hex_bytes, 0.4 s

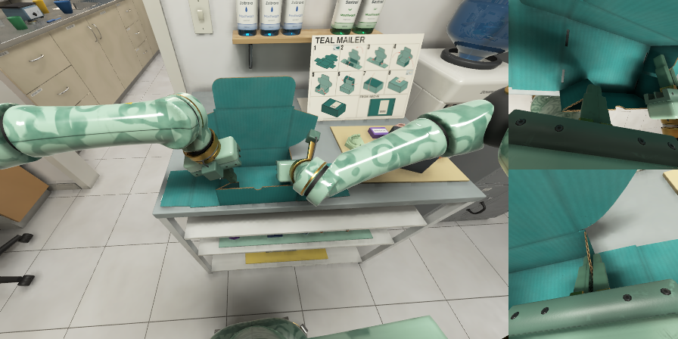R 108 409 367, -5 63 78, 100 1 6, 3. L -58 369 286, 31 93 17, 95 -32 4, 0. Base. Head -8 50. Camera 455, 0 76 65, 100 0 0

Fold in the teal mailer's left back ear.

800800800800800800F6594D6376BB54B7CB72FFFF800800800800800
